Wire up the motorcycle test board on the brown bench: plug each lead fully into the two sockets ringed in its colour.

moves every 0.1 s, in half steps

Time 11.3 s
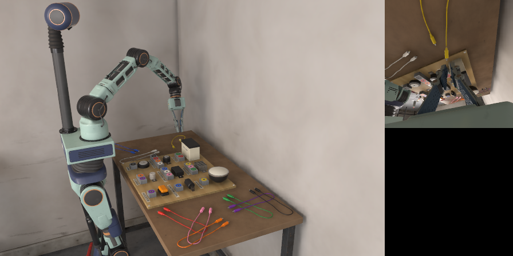C521 R478685738511590458597499524008e428575707

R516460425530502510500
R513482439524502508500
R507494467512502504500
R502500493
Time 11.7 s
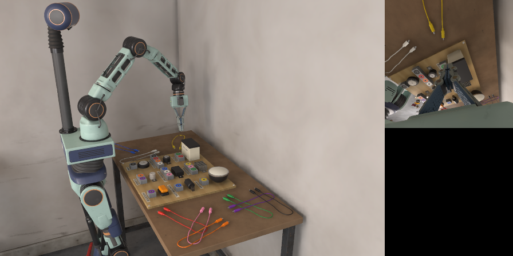C521 R481679725506597475597500523000e428562691

hold
hold
R500500500500500500522
hold
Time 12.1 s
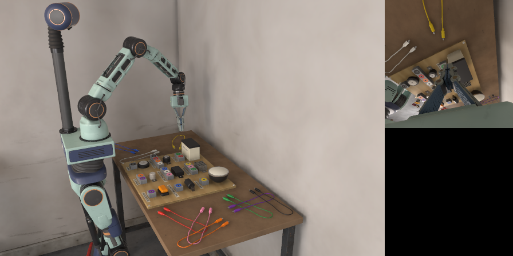C521 R481679726506596474597500523000e428562691

R500500500
hold
hold
R500496500
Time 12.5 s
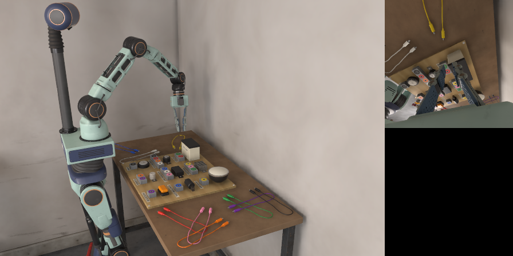C521 R481679726506596474597500523022e428562691

R499492503
R500486504
R498480507
R497486510496502500500
